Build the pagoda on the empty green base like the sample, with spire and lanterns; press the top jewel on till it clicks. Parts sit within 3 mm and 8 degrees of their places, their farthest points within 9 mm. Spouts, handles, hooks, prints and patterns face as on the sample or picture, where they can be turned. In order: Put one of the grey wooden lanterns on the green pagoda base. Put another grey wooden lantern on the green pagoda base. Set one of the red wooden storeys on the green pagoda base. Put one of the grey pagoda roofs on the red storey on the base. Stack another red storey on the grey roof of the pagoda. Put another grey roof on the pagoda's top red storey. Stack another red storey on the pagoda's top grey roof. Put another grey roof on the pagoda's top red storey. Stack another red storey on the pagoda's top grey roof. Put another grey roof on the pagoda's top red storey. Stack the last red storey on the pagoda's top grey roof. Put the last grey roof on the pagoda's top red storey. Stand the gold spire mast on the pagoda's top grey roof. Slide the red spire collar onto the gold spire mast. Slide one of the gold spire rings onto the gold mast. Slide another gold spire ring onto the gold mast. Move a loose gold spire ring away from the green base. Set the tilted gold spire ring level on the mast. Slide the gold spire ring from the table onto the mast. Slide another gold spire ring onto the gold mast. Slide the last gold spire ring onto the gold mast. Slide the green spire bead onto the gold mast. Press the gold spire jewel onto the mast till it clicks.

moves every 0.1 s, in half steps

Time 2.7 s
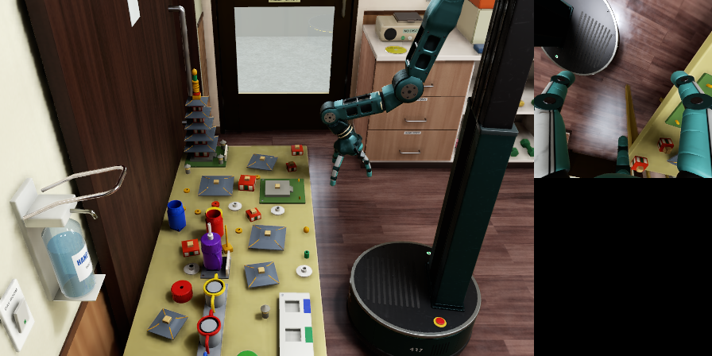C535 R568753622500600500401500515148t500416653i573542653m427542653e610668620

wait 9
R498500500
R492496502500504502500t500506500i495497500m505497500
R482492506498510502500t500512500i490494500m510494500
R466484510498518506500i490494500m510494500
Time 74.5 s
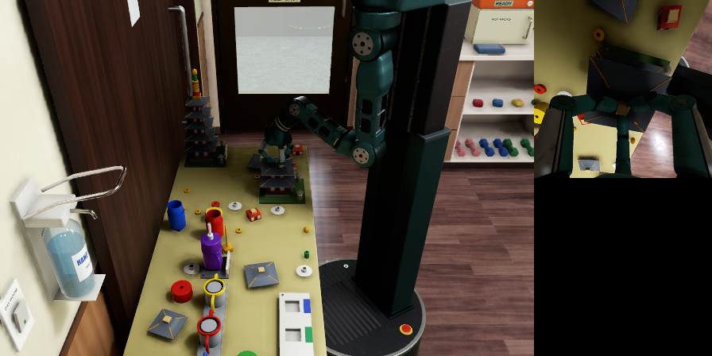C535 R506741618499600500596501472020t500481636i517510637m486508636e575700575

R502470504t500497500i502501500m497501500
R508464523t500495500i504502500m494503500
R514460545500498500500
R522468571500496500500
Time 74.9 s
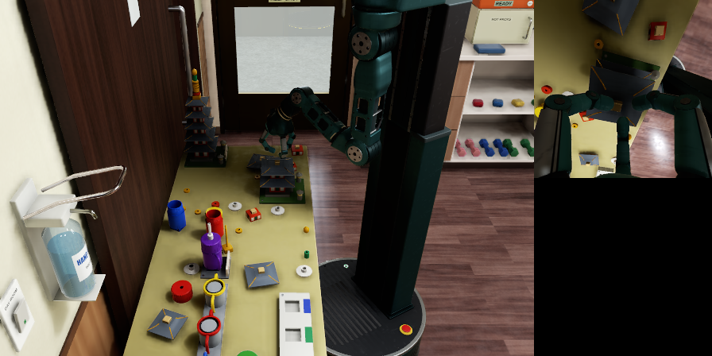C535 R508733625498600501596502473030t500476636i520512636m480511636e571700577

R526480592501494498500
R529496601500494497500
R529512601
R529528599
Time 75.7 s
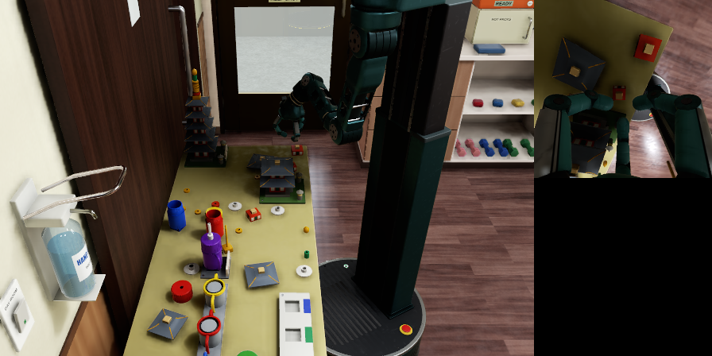C535 R521743667500600500597500477031t500476636i521512636m479512636e561697601

R531546593
R528546583501498498500
R522546571
R516538549
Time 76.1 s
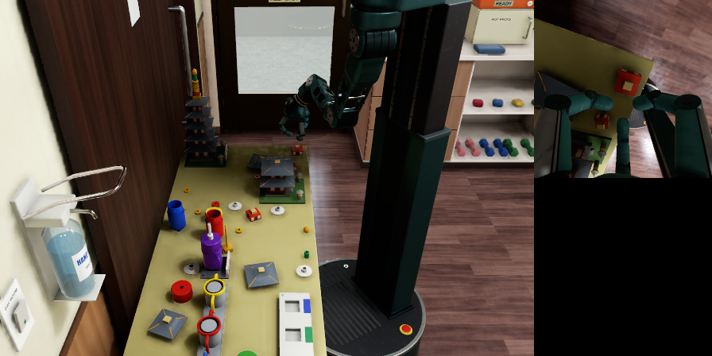C535 R526752683500600500598500478031t500476636i521512636m479512636e560691616

R510528527
R503516510
hold
hold
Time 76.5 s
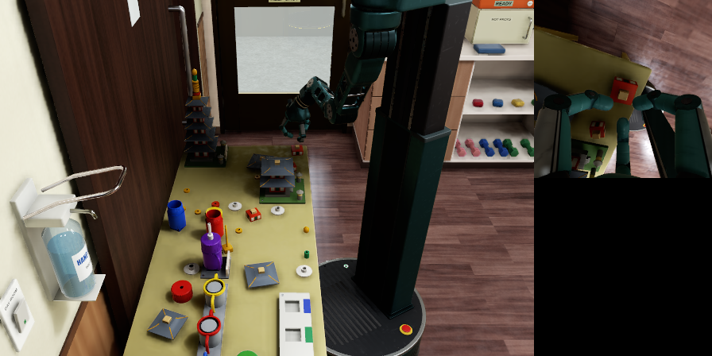C535 R527756687500600500598500478031t500476636i521512636m479512636e559689620

R502510497
R502524497500498500500
R501534496
R500536500t500503500i498499500m502499500
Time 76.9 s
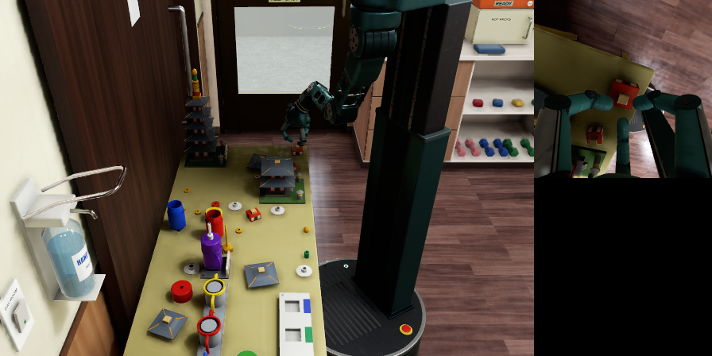C535 R527761686500600500598500479031t500476636i521512636m479512636e559689620

R500534500t500506500i496498500m504498500
R500528500
R500520500t500504500i496497500m504498500
R500512500t500503500i496497500m504498500
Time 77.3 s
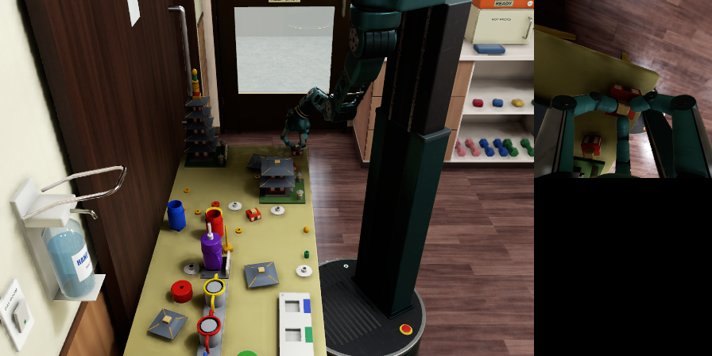C535 R527767687500600500598500479021t500482636i517510637m483510636e559688622

R500506500t500503500i496497500m504498500
Rt500499500i500500499m504498500
Rt500502498i495497496m504497497
Rt500509493i486492489m513492489
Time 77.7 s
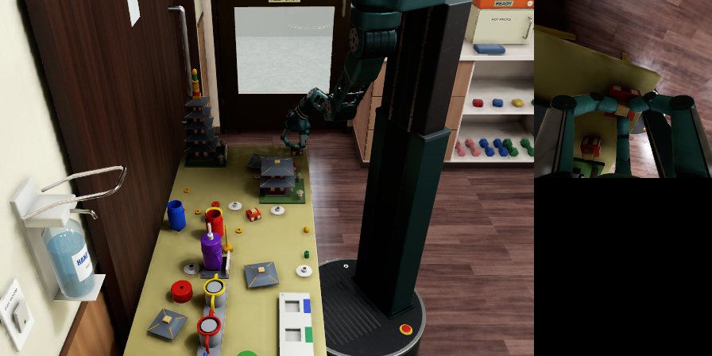C535 R527767687500600500598500479018t500482636i515509636m486508636e559688622

R500502500t500515489i479488483m519489483
R498498499t500512492i484490488m515491488
R500488497
R498476493
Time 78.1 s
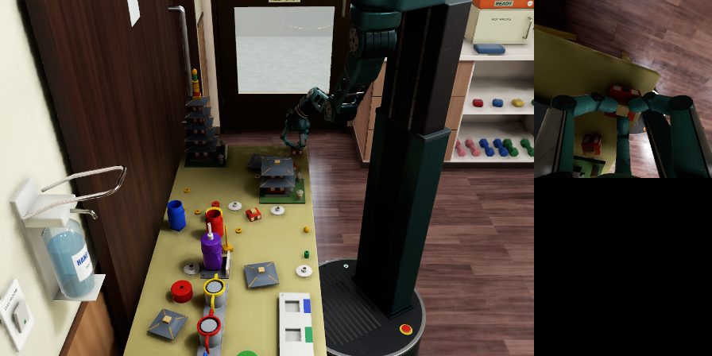C535 R527765686500600500598500479018t500483636i515509636m486508636e559688621

R491462476
R482450457
R475440439t500513491i483490487m516491486
R471436431t500514490i481488485m518489484
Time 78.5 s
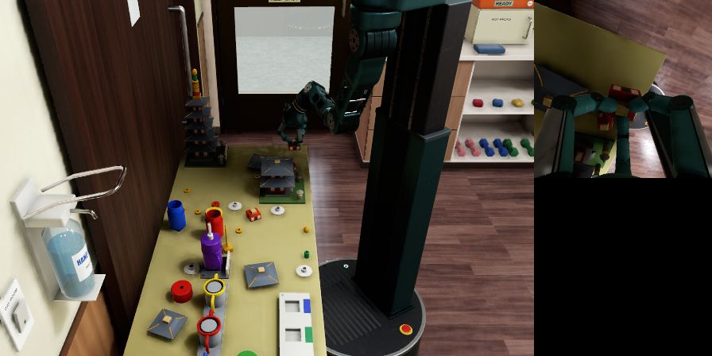C535 R523754676500600501598500479018t500483636i515509636m486508636e560694611

R471436426t500516488i479487483m520488482
R469438425t500517487i478487481m521488480
R469438425i478487481
R470438423i478487481
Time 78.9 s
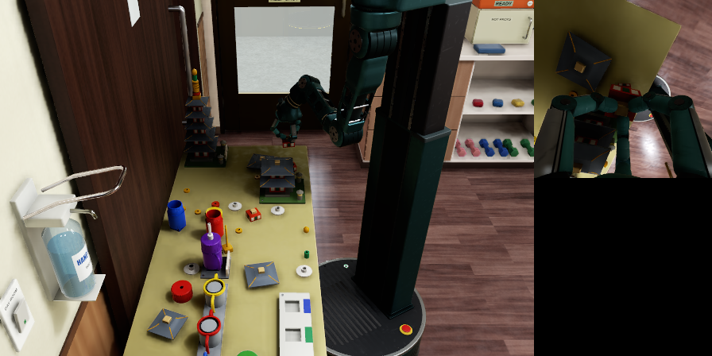C535 R516740660500600501598500479018t500483636i515509636m486508636e561698598

R473440422
R474440421
R476442418
R478448416
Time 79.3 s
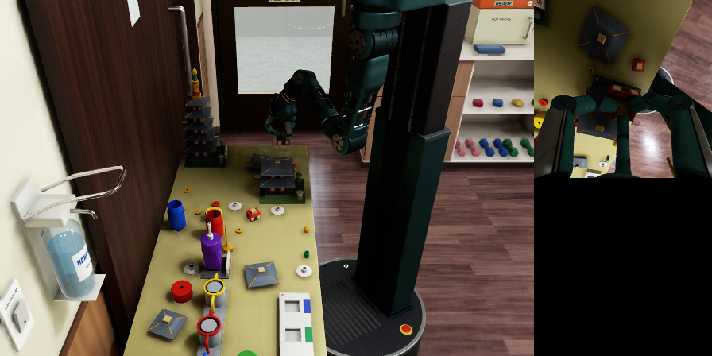C535 R511727642500600501598500479018t500483636i515509636m486508636e562699590

R478462412497502500500
R480480410497504500500
R483504415500506500500
R487522428500508500500
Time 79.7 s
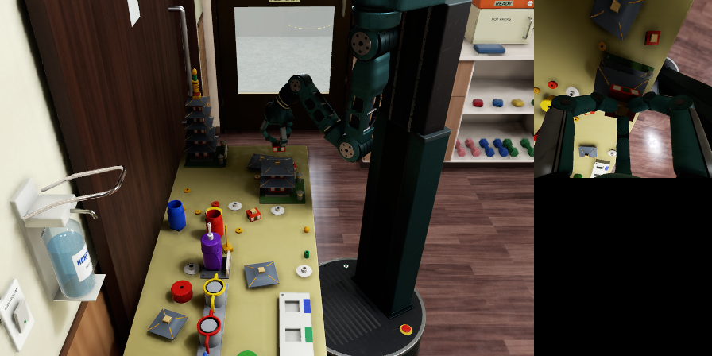C535 R507725623500600501597500476018t500483636i515509636m486508636e566700582

R490530453
R494528478499504502500
R498516493
R500506500
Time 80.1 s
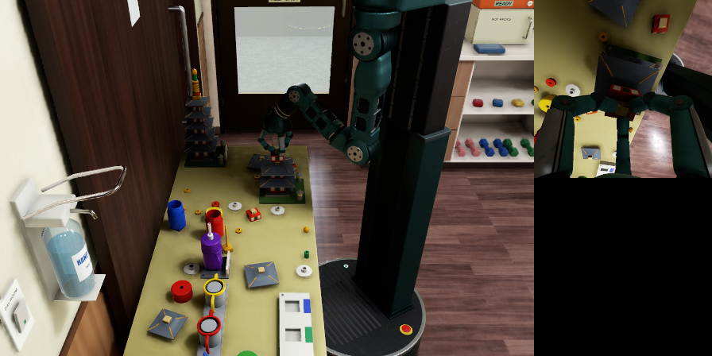C535 R506730619500600500596500473018t500483636i515509636m486508636e570700578

Ri479486481
Ri479486481
Ri479486481
R500504500502502501500t500517486i479486481
R502510501i479486481
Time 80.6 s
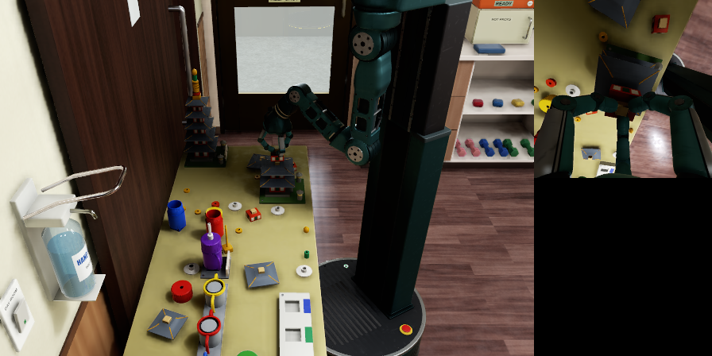C535 R506730619499600501596501472018t500483636i515509636m486508636e571700577

R502514501502502501500i479486481
R500516500502502501500i479486481m521487480
R500516500i479486481m521487480
R500514500i479486481m521487480
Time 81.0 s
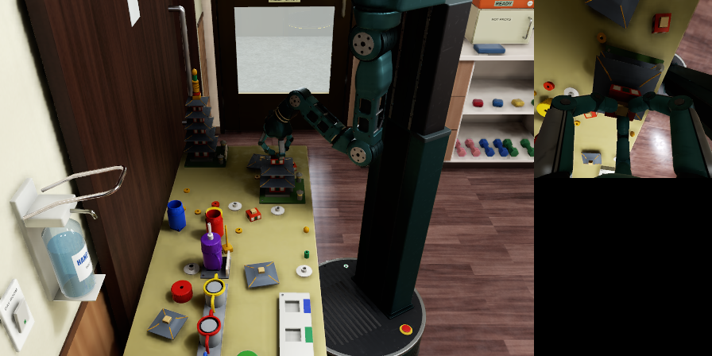C535 R506734619499600502596501471018t500483636i515509636m486508636e573700576

R500514500i479486481m521487480
R501516498i479486481m521487480
R501518498i479486482
R500516500i479486482m521487481
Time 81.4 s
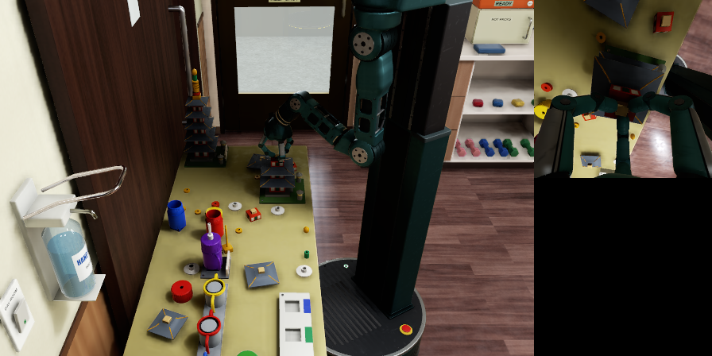C535 R506736619498600502596502471018t500483636i515509636m486508636e574700575

R500512500i479486482
Ri479486482m521487481
Ri479486482
Ri479486482
R500510500t500513490i483489487m517490486
R500504500t500505497i494496497m506496496
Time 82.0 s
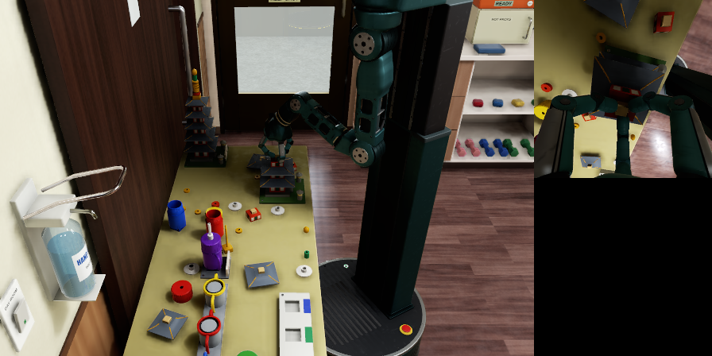C535 R506736619498600502596502471018t500483636i515509636m486508636e574700575

R500496500t500499500i500500501m500500501
Rt500498500i501501500m499501500
R500494500t500497500i502501500m498501500
R500486500t500497500i502501499m498501499
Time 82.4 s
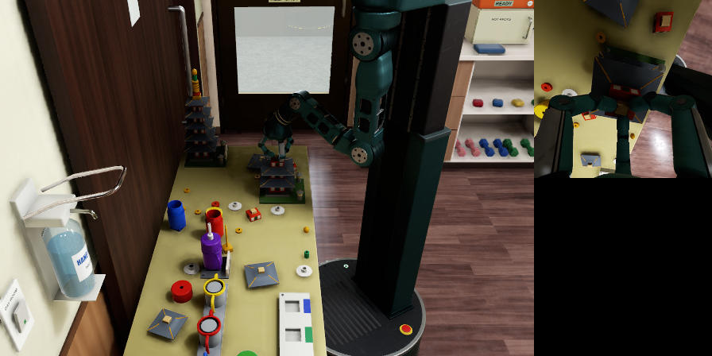C535 R506735619499600502596502471021t500480636i516510636m485509636e573700575

R499476504t500495500i505503500m495503500
R492466521500496500500i504502500m495503500
R483462540500490500500
R475472564498484499500
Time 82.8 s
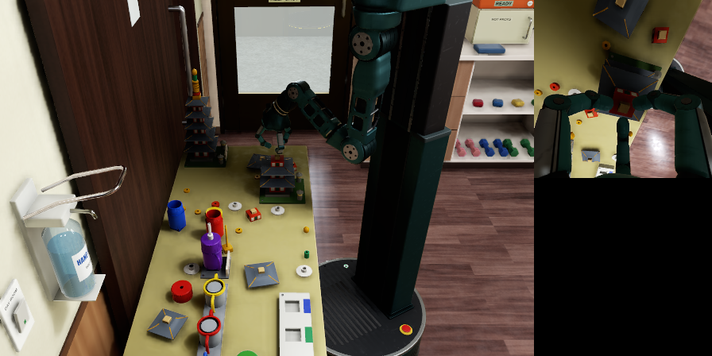C535 R504729623498600502597502475030t500476636i520512636m480511636e568700580

R471488583500482497500
R470510590501480498500
R472530589500480500500
R474544582500482500500
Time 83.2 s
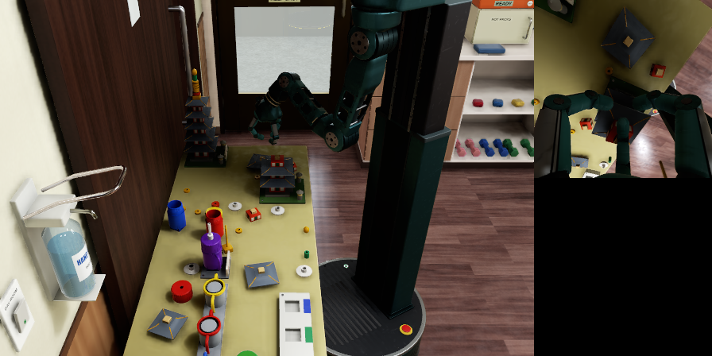C535 R497732644500600501600500491031t500476636i521512636m479512636e556698593

R474554578500486500500
R479562572500488500500
R483568567500490500500
R485568556502492501500
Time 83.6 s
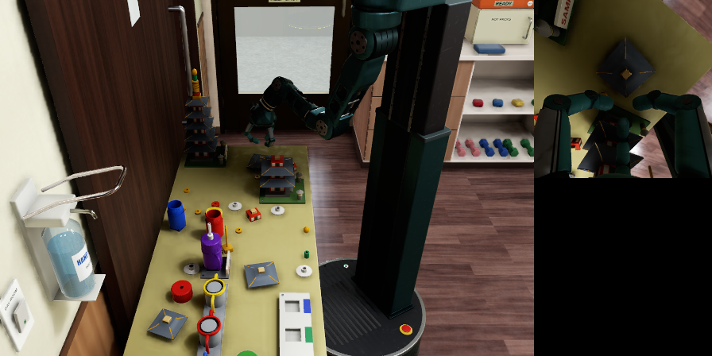C535 R493743658500600500600500499031t500476636i521512636m479512636e550694605

R488564543502494501500
R494550525
R497532510
R500516503
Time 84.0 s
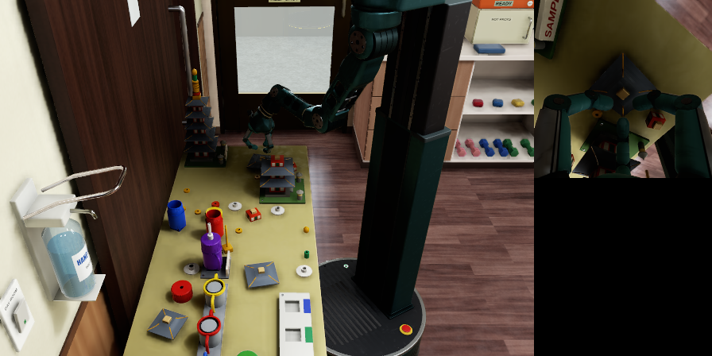C535 R492755664500600500600500501031t500476636i521512636m479512636e547691610

R500506500
hold
hold
R501510498
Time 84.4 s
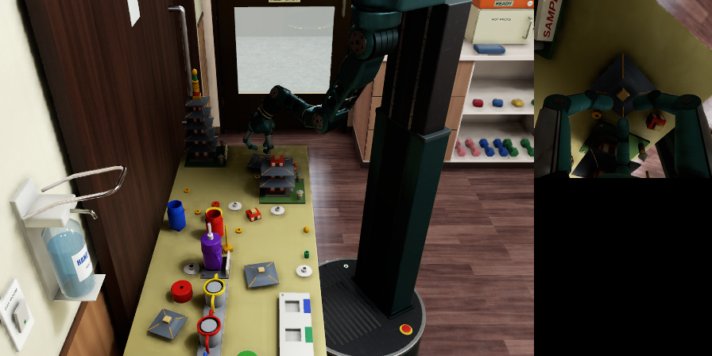C535 R492755664500600500600500501031t500476636i521512636m479512636e547691610

R501522498
R500532497498500499500
R500536500t500503500i498499500m502499500
R500534500t500506500i496498500m504498500
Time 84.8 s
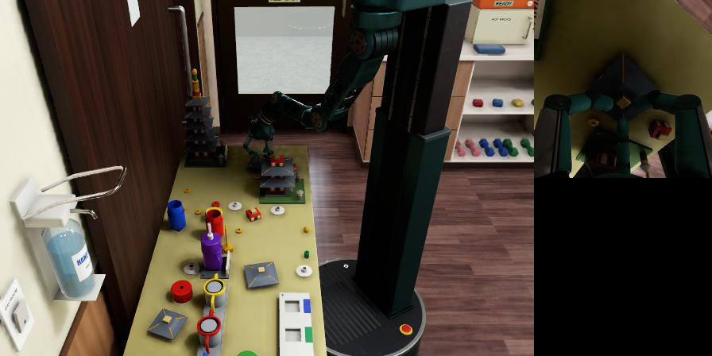C535 R492762664501600499600499501029t500477636i520511636m480512636e546691611

R500528500
R500520500i496498500m504498500
R500514500t500503500i496498500m504498500
Rt500503500i496498500m501499500
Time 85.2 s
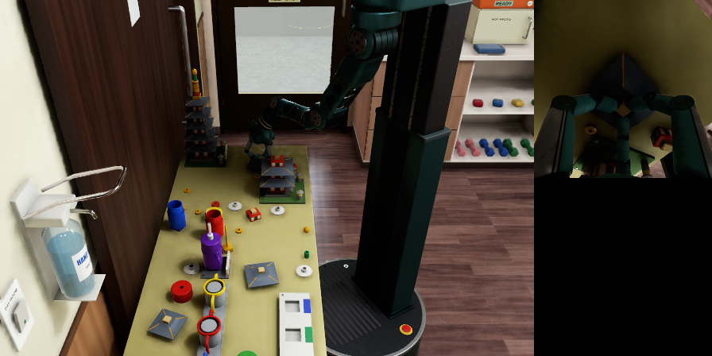C535 R492766664500600500600500501020t500482636i516509636m484509636e545690612

R500502500t500503500i496498500m499501500
Rt500504496i492495494m508495494
Rt500510492i485491487m517490487
Rt500510492i485491487m518490487
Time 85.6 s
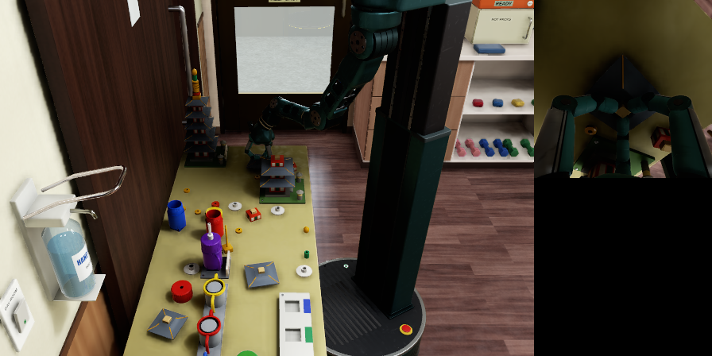C535 R492767664500600500600500501018t500484635i514508636m484509635e545690613

R500498500
R500484500500498500500
R501466498500496500500
R503442490500490500500
